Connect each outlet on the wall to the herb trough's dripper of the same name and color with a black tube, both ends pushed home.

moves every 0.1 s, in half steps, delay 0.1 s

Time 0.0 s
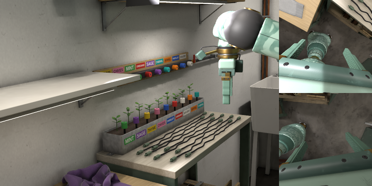C511 R659573663500600500530500596110e701501606 L563564526500600500529500596110e557507454

hold
R501494499e496486499 L501492499
R501478499e488458495 L501478499e511466499
R503460500e481432494 L501460499e518444498
R503446500501500501500e480422493 L504448498e521434497
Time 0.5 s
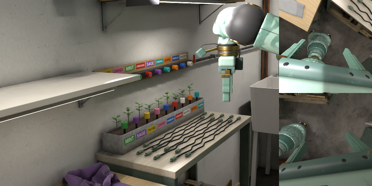C511 R659570663500600500530500596110e700497605 L563561526500600500529500596110e557505454

R501444499e478422491 L501444499e520438499
R500452500e480432495 L500452500e516446501
R499456501e480436498 L497460500e513452501
R500466500e480442501 L500470500e510458501
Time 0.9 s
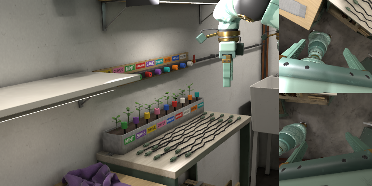C511 R659560662500600500530500596110e696481604 L564551526500600500529500596110e562491454

R500478500e476452500 L500482500e507470501
Re480476501
R499500499
hold
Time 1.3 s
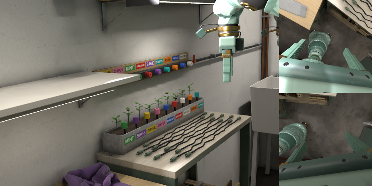C511 R659556663500600500530500596110e692472604 L564548526500600500529500596110e563485454

R501498499500500500500
L501496499500500500485
L496498472499494501500
L488500433499486504470
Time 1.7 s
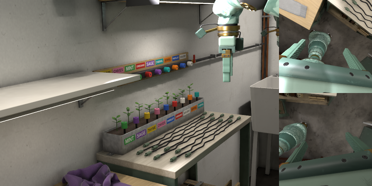C511 R659556662500600500530500596110e691472604 L563548526500600500529500596110e563485454

L482502406497480506500
R500496497 L481502399496478507485
L482502400496478507500
L484500402495478506485
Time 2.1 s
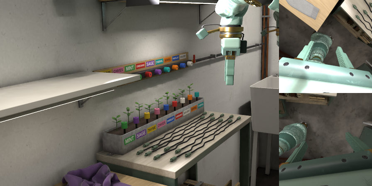C511 R659556662500600500530500596110e691472604 L560548509496600498517502599065e561483439

L482500400495478506500
L482500400495480506485
L482502398496480507500
L483502399496478507485
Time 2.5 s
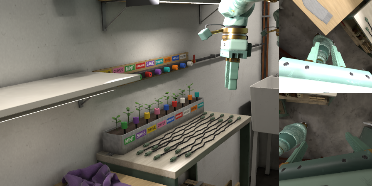C511 R659556663500600500530500596110e691472604 L556548487492600495500505600035e562482421

L482502400495478506500
L482502403495478506500
L486500428496484504500
L495500466
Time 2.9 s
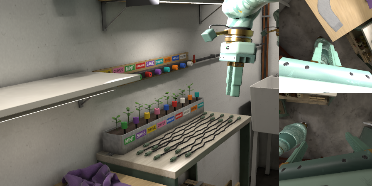C511 R659556663500600500530500596110e691472604 L553549467488599491485507599020e566483403

hold
hold
hold
R500500497500498500500
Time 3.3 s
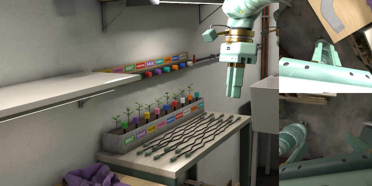C511 R659556663500600500530500596110e691472604 L552549465488599490483508598020e568484399

R500508492497494500500
R499524483492484500500e510516509
R499540472486474501500e518530516
R494554459480464504500e519540520
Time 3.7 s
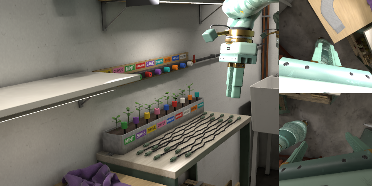C511 R659559660500600496522504597110e692473605 L552549465488599490483508598020e568483400

R486566447476452505500e521552524
R477572436474442508500e520562529
R466576424472430513500e516572530
R456578412470418519500e507582534
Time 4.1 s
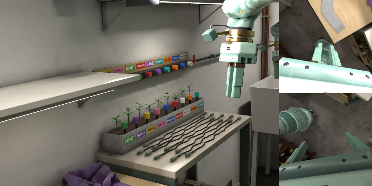C511 R655573649499598479485521597110e696484610 L552549465488599490483508598020e568483400

R441574404469408523500e498592536
R429566396469400529500e483596536
R421560391471390533500e466596534
R418548391472382537500e449594532
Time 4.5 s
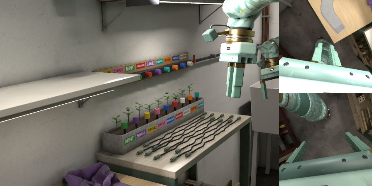C511 R643588628504591458424530558110e696502617 L552549465488599490483508598020e568483400

R415540394475376540500e436590529
R418530399479372541500e423582522
R424526408484368539500e412570517
R428518422488370537500e407548510
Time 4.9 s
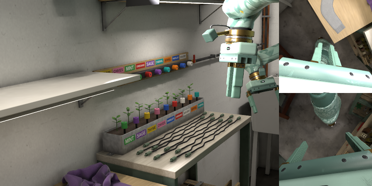C511 R625597606521587455405507470110e683521623 L552549465488599490483508598020e568484400

R429510433490370534500e397536504
R432504444494372530500e399524498
R435498452497372524500e396510493
R437490462501376520500e399498487
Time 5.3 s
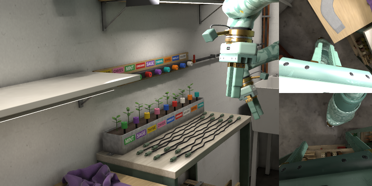C511 R611599593534591477469487406110e663529624 L552549465488599490483508598020e568483400

R438484471505382515500e407486484
R441478479508390510500
R444472484512398505500
R447470487514410502500
